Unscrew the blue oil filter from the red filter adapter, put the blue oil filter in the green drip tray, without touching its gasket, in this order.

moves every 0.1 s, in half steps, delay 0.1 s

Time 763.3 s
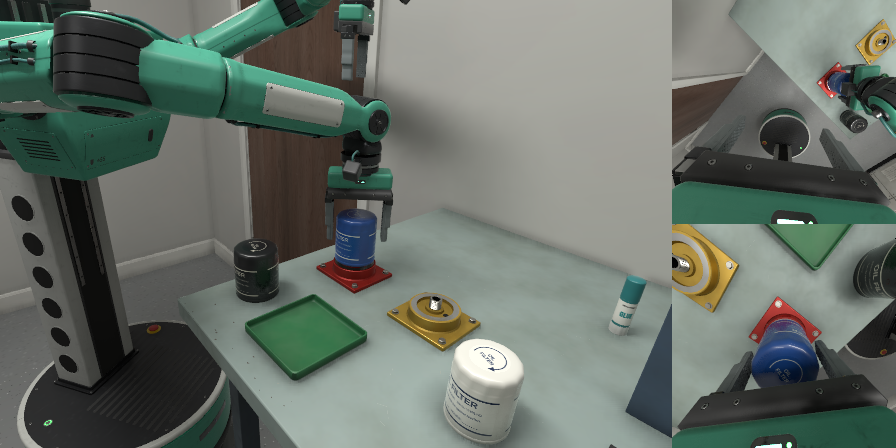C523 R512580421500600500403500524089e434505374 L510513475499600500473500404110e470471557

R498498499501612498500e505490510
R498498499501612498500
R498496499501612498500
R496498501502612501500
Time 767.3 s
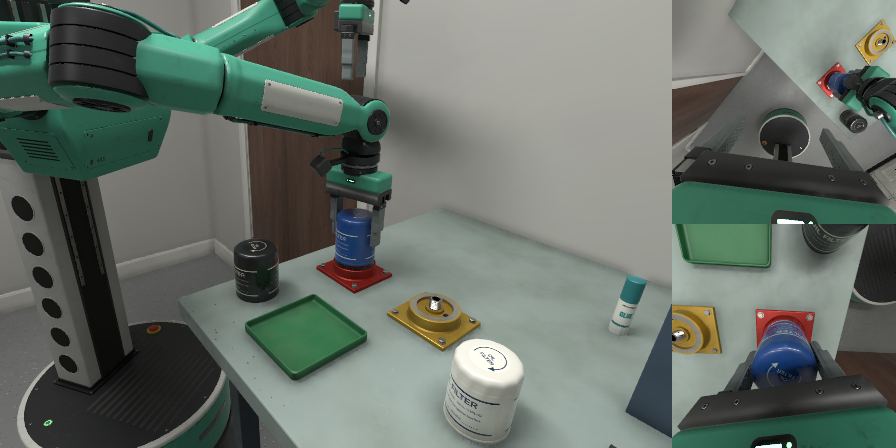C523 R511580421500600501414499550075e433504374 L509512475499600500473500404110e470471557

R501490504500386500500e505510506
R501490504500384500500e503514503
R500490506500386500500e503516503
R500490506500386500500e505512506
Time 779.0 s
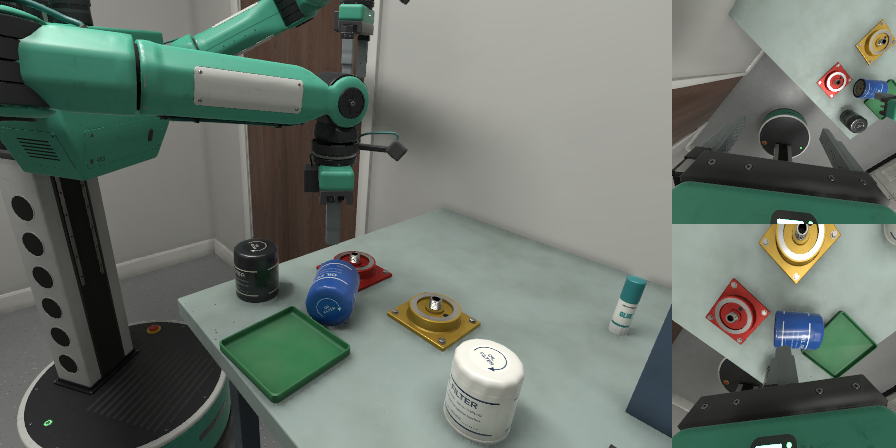C523 R501570395500600504502504400016e416506352 L510513475499600500473499404110e470471557

R498498480530560503540
R499500477536570507540
R499502475539574510540
R499504475541574516524e473530477
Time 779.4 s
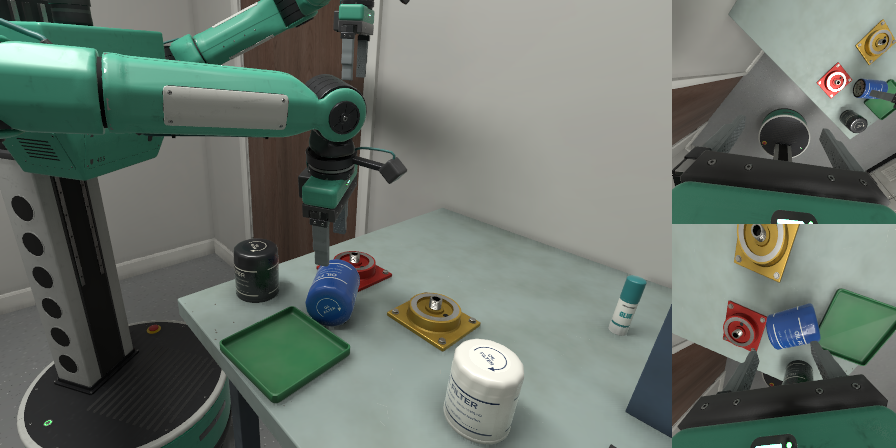C523 R501570390504597526457525413095e409511345 L509513475499600500473500404110e470471557

R499504475544572521500e475528480 Le502502494
R499504477544570528500
R498508479545568532500
R497516482543564536500
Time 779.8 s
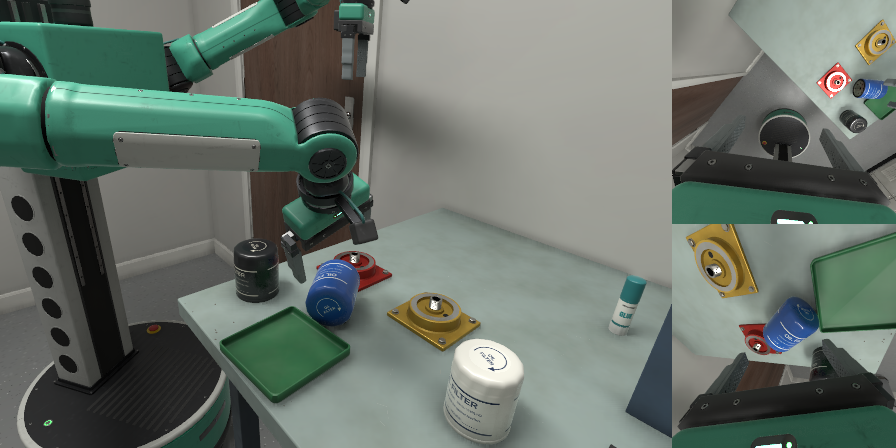C523 R501571385508585552416534458109e404518341 L509512475499600500473500404110e470470557

R498518485543560538500
R498518493540552539500
R499516498535542536500
R499510502525528526500
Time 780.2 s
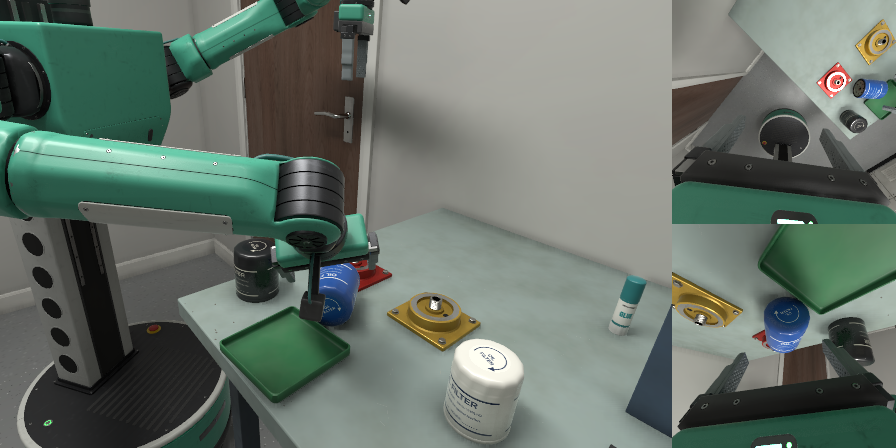C523 R501575382512569572401513505109e401525340 L509513475499600500473500404110e470470557

R499508504518518518500
R499504504508508509500
hold
R498496501500500500500
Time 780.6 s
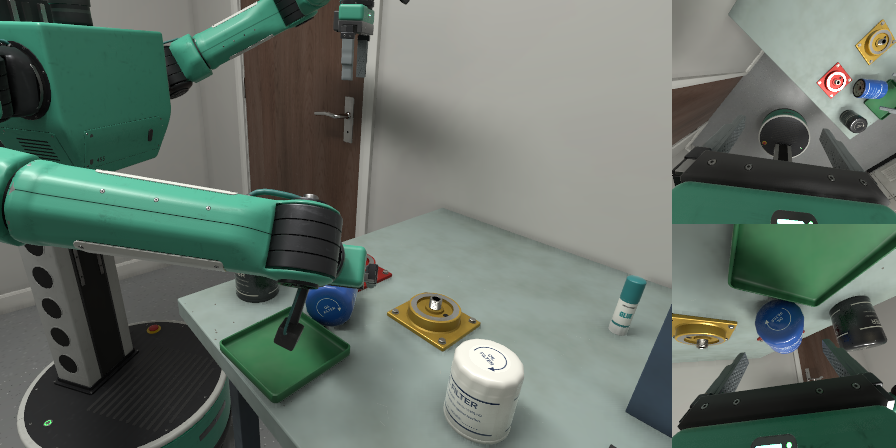C523 R501577382513562578401500517109e401528340 L509513475499600500473500404110e470470557

hold
R499500504
R500518513e510506509
R501538523e513516512
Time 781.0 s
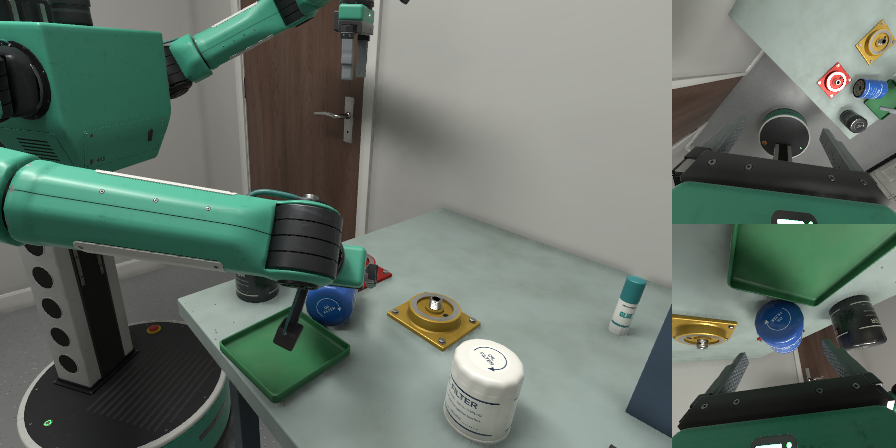C523 R501577382513562578401500517109e401528340 L509513475499600500473500404110e470470557

R503550530e518524516
R503554532500500500492e522528517
R503544526
R501532519
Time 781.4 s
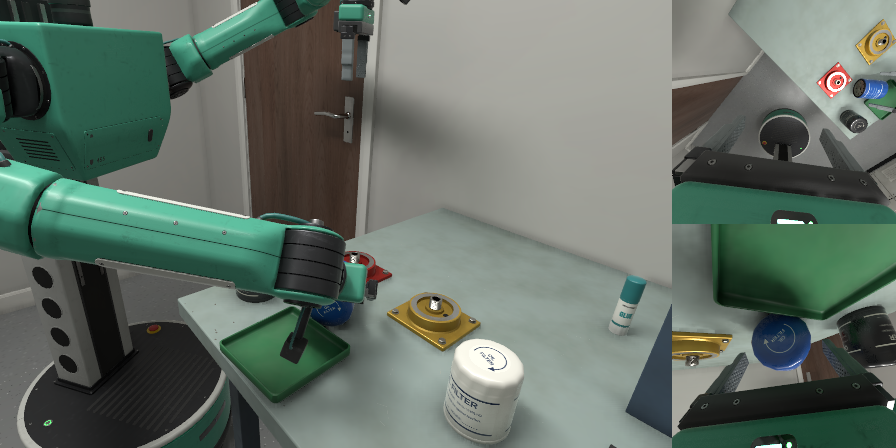C523 R502587387513561578401500517106e404531342 L509513475499600500473500404110e470471557

R500514513
R500504506
hold
R498498501500500500460
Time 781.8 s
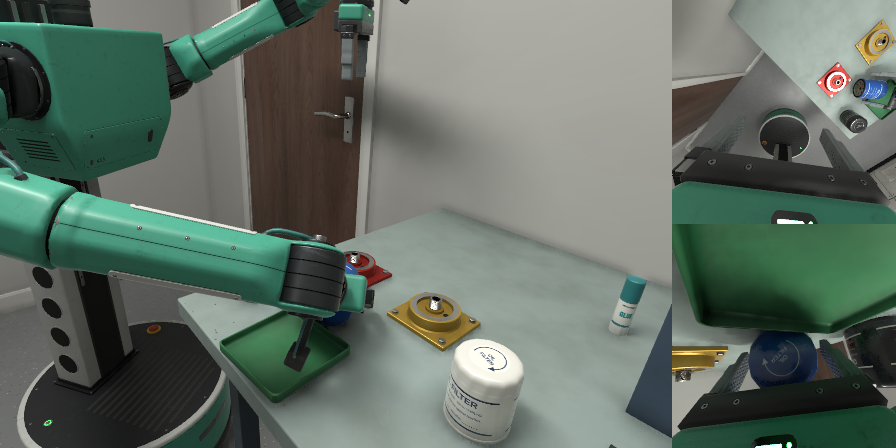C523 R502592389513561578401500517101e405534344 L509513475499600500473500404110e470471557

R498498501500500500460
R498498501500500500460
R498498501500500500460
R498498501500500500490
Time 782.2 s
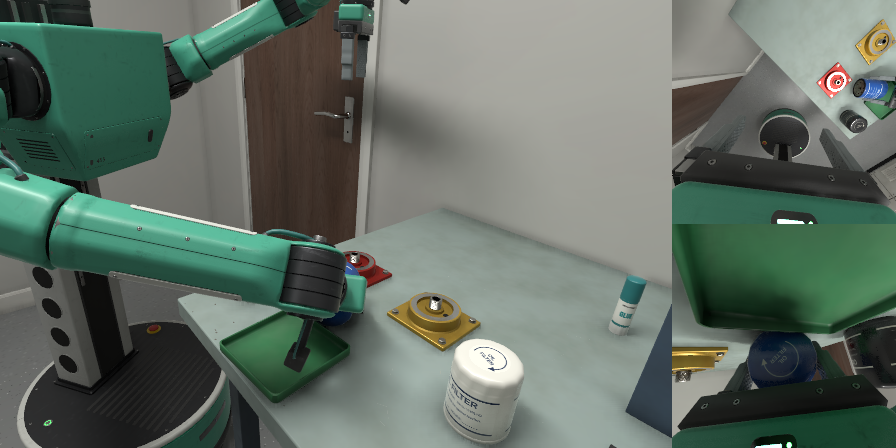C523 R502592389513561578401500517075e405534344 L509513475499600500473500404110e470471557

R498498501500500500490
R498498501500500500490
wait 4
R498486501498500499500
R498476501496500499500
R500464500489500501500
R498460499480500502500
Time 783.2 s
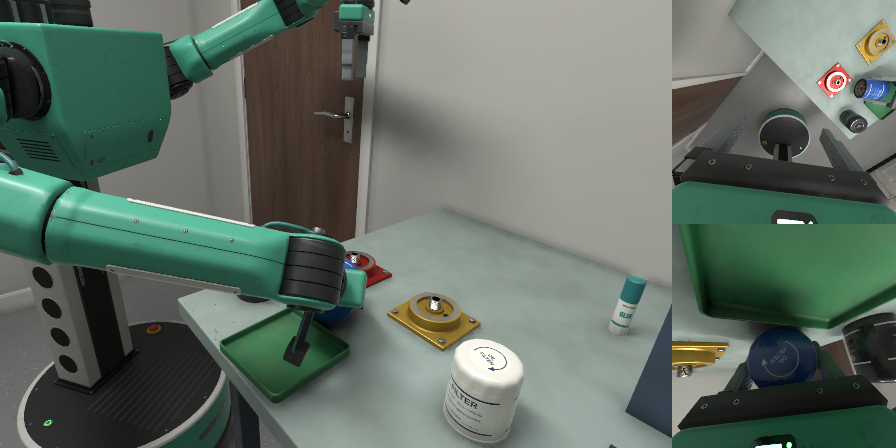C523 R502590389513563576401500517075e404533343 L510513475499600500473500404110e470471557

R497460497472500504500
R495462494465500506500
R495464490463500506500
R491464487461500505500
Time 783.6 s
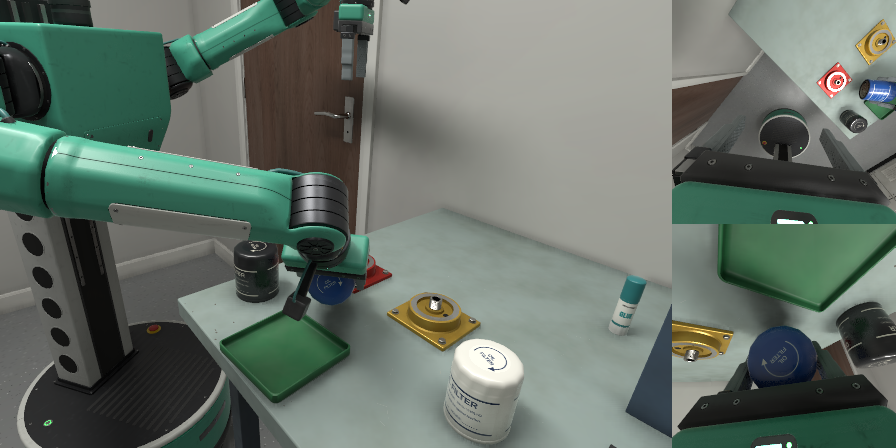C523 R502581388510581558401500517075e405519342 L509513475499600500473500404110e470471557

R487466481460500507500
R484468476462500507500
R481476473463500506500e509448511
R478480470463500506500
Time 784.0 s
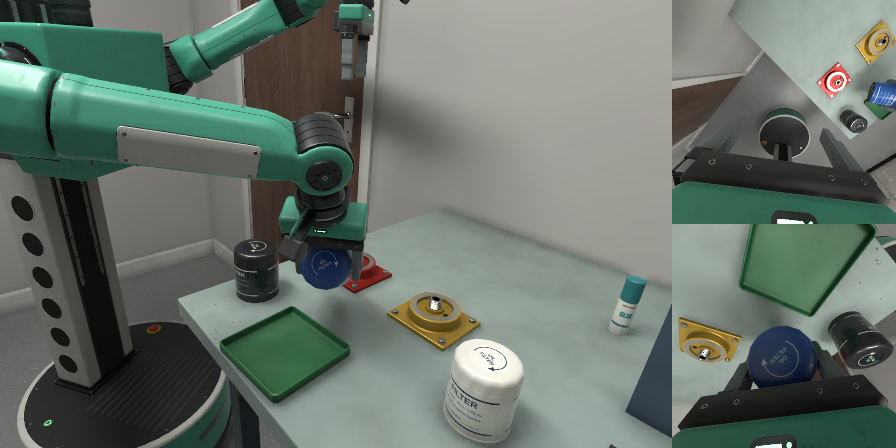C523 R499576383506594533401500517075e406507343 L509513475499600500473500404110e470471557

R476484468461500505500
R474488467460500507500
R475492465460500507500
R475494465462500507500
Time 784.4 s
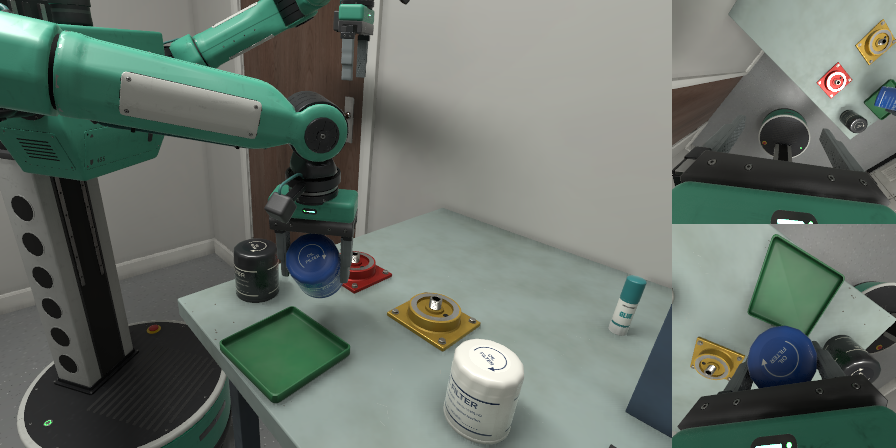C523 R494574375501600504401500517075e406499345 L509513475499600500473500404110e470471557

R474496467462500507500
R476498468462500507500
R474500467460500507500e520476523
R476502468461498505500e520478523
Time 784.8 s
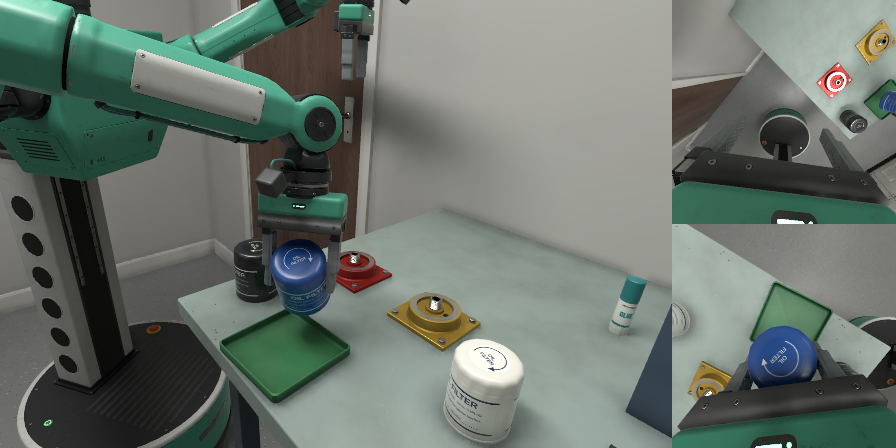C523 R489575369496598480402500517075e408494347 L509513475499600500473500404110e470471557

R478508470461498505500e523492521
R480514475462500507500e525518516
R485518481465500506500e528524517
R489518486469500505500e532526520
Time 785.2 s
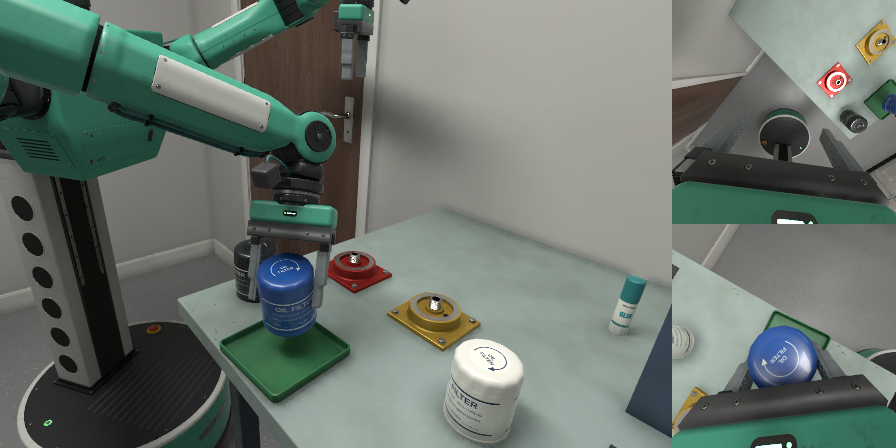C523 R485578362492588454401500517075e411493351 L509513475499600500473500404110e470470557

R493512496476500503500e530526519
R496508499482500503500e519524512
R498502501489500501500
hold
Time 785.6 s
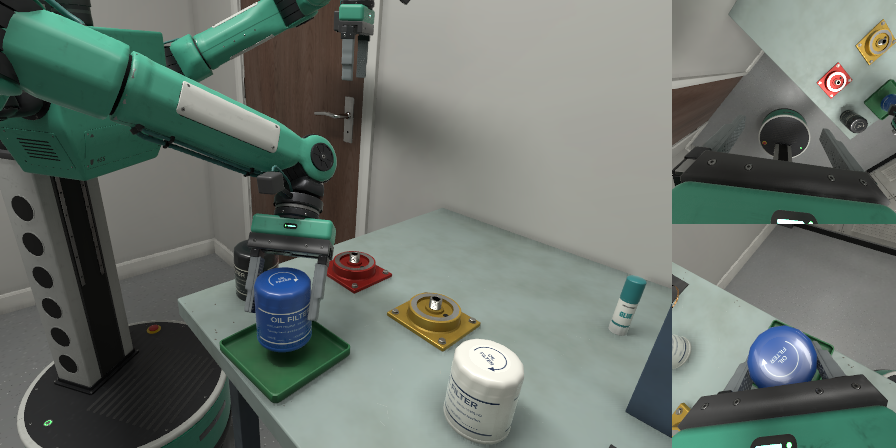C523 R484581361490579439401500517075e416497354 L510513475499600500473500404110e470470557

hold
hold
R498498501
R498504501
R498508501
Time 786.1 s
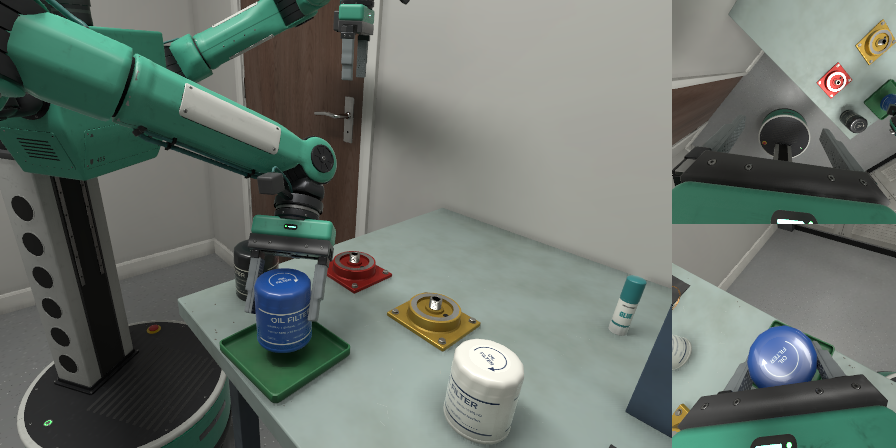C523 R484581361490579439401500517075e416497354 L509513475499600500473500404110e470470557

R498508501
R499508502
R499508502
R499506502
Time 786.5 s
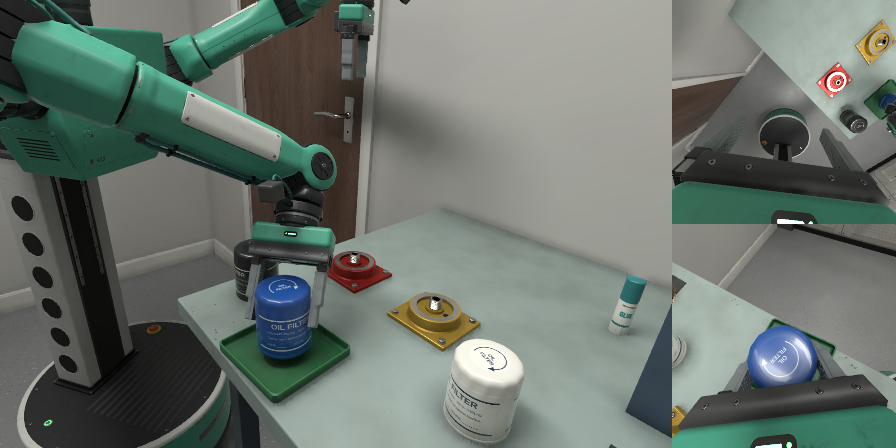C523 R484584361490579439401500517075e417499354 L509513475499600500473500404110e470470557

R498506501
R498506501
R498504501
R499502502
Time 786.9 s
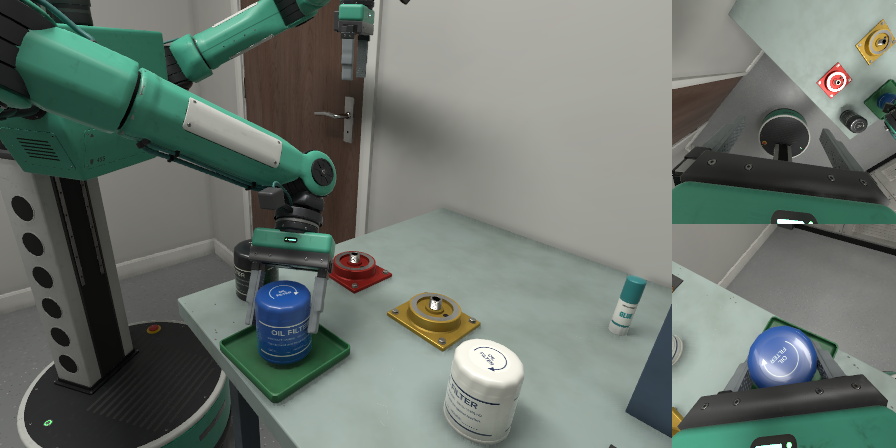C523 R484586361490579439401500517075e417500354 L509513475499600500473500404110e470470557

R497502503
R497504503
R498504501
R498496501
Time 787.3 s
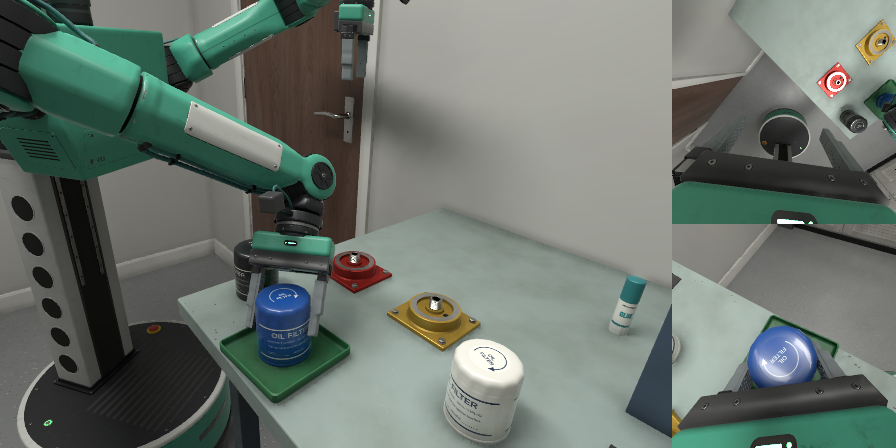C523 R484587361490579439401500517075e418501354 L509512475499600500473500404110e470470557

hold
hold
hold
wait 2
R499498502500500500521
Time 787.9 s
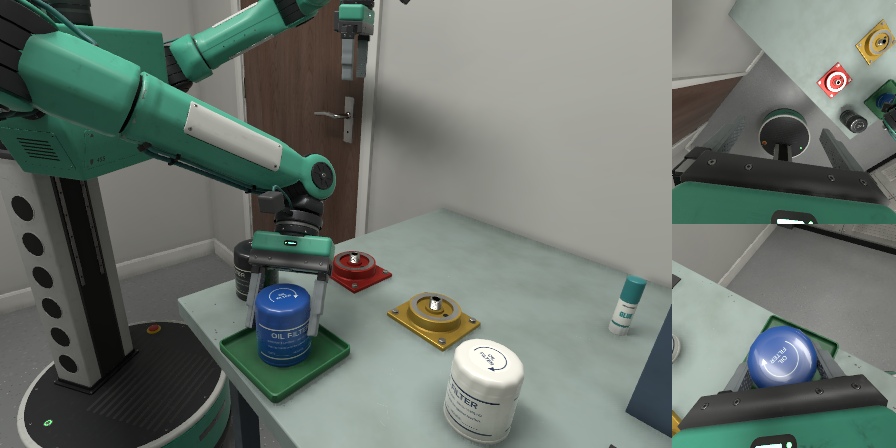C523 R484587361490579439401500517075e417501354 L509513475499600500473500404110e470470557

hold
R498498501
hold
hold
R498486499
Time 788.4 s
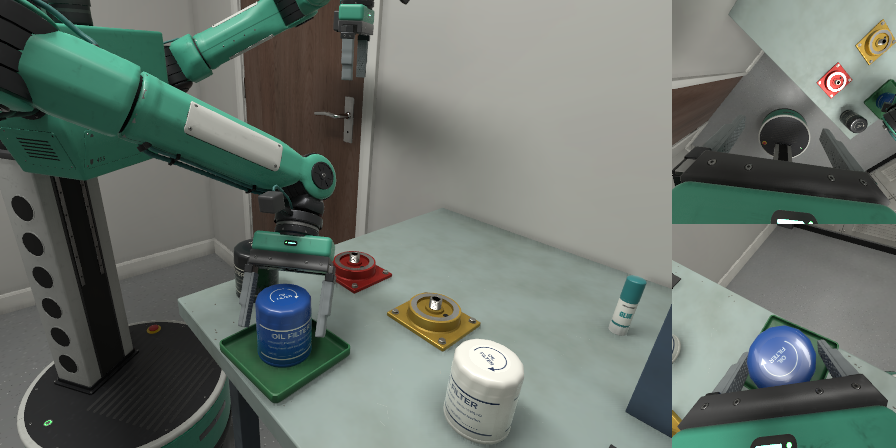C523 R484587361490579439401500517096e417501354 L509513475499600500473500404110e470470557

R498468499
R499442502
R499418502500500500514
R498404501
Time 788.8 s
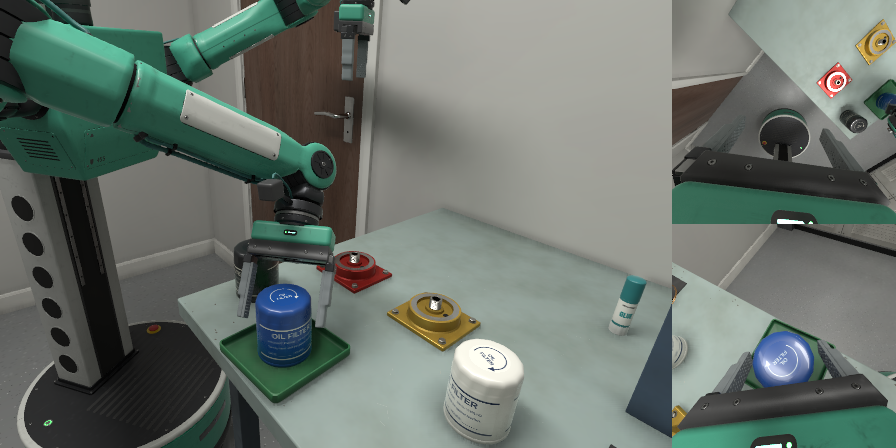C523 R484579361490579439401500517096e415495353 L509513475499600500473500404110e470470557

R498402501
R499412502
R499426502
R498454499
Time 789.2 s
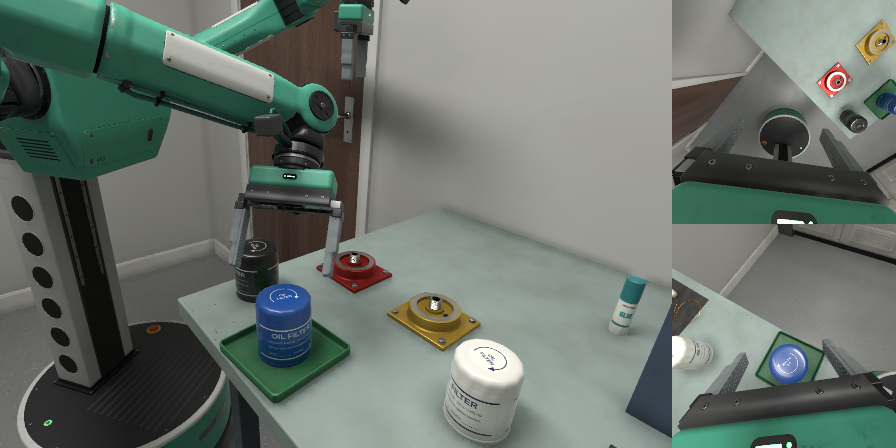C523 R484560361490579439401500516110e411487353 L509513475499600500473500404110e470470557

hold
hold
R498498501
hold
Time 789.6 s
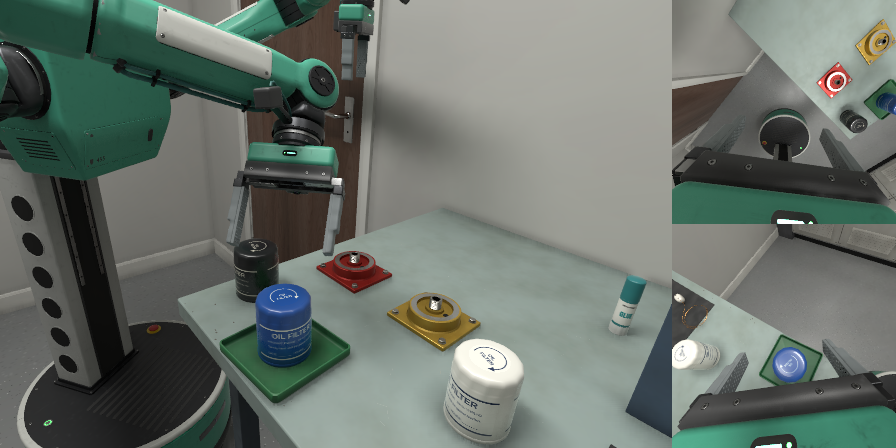C523 R484556361490579439401500517110e411486353 L509513475499600500473500404110e470470557

hold
hold
R499498502
hold
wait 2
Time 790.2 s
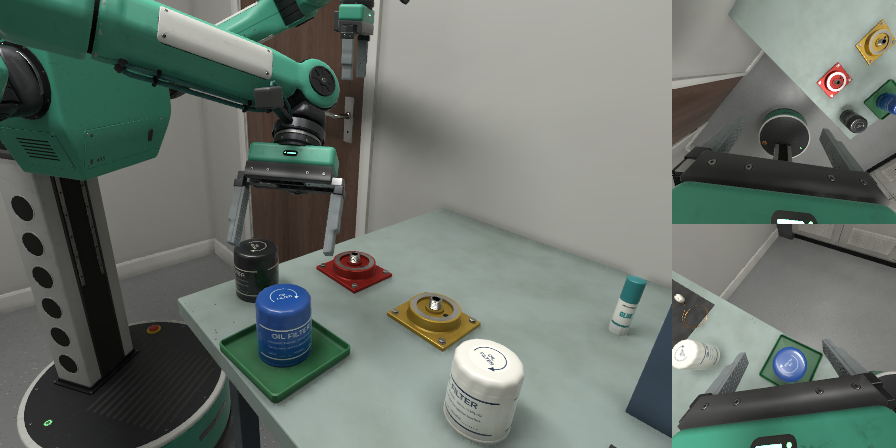C523 R484556361490579439401500517110e411486353 L509513475499600500473500404110e470470557

hold
hold
hold
hold
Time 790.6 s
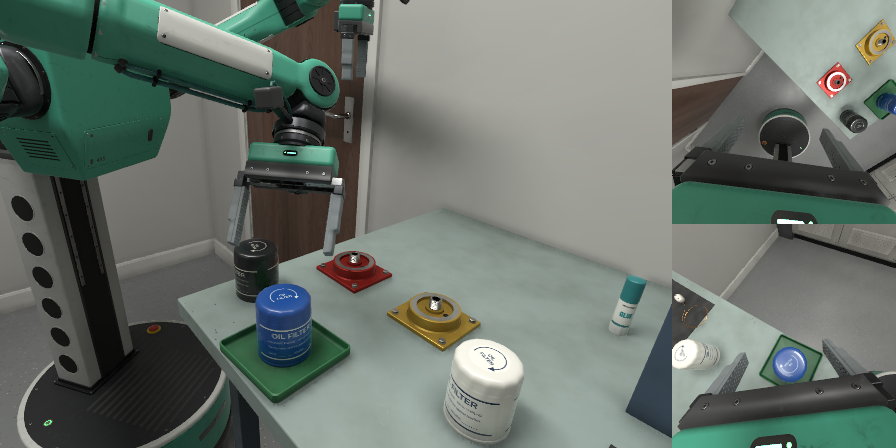C523 R484556361490579439401500517110e411486353 L509513475499600500473500404110e470470557

hold
hold
hold
hold
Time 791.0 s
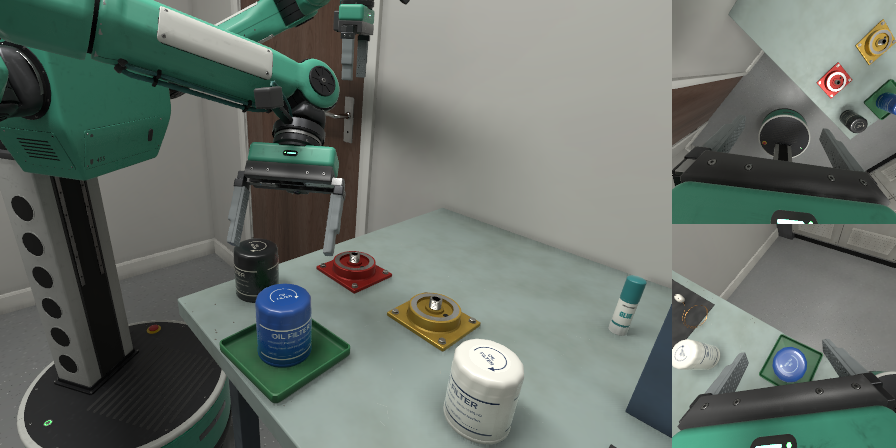C523 R484556361490579439401500517110e411486353 L509513475499600500473500404110e470470557

done
